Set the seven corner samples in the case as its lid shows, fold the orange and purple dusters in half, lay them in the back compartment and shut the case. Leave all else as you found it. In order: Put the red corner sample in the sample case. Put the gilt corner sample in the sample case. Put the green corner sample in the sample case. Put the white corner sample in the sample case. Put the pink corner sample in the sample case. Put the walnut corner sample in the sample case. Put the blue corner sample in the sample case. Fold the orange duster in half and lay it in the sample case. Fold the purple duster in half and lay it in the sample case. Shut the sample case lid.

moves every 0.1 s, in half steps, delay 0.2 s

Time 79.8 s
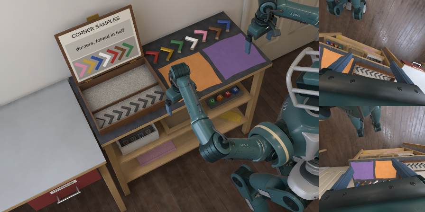C555 R581776510500600501420500440110e651748503 L501806460500600499420500440110e527771392

hold
B502501503
B509505512
B518510524
B528515537
B535519547
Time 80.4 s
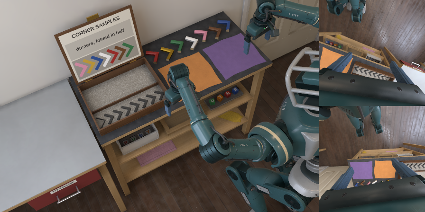C555 R578775509500600501421500439110e649748503 L499806458500600499422499438110e527771391

B542524557
B548528565
B553531572
B555533577
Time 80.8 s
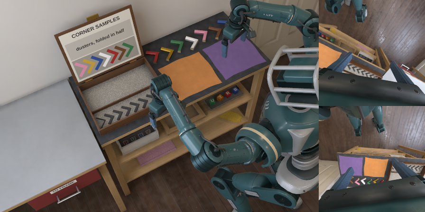C555 R556776508500600501429500429110e626748511 L484806447500600499430499429110e519771384

B557534579
B558535580
B557534579
B554533576
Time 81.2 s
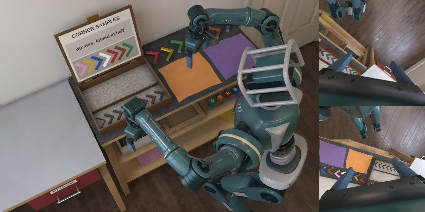C555 R513776496500600501449500414110e585748516 L458806419500600500449500414110e509771369

B550530571
B546527564
B541523555
B533519545
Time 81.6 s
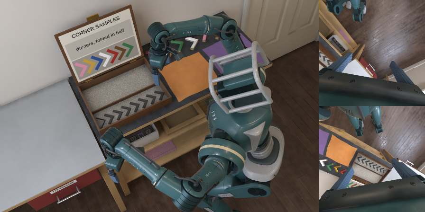C555 R479776477500600501469501405110e545748512 L442806390500600500469500405110e503771352

B525514535
B516508522
B507503509
hold
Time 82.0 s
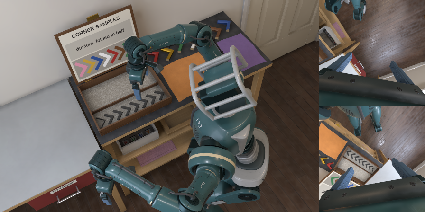C555 R462776463500600501481501402110e520748505 L436806372500600500481500402110e501771340

hold
hold
hold
hold
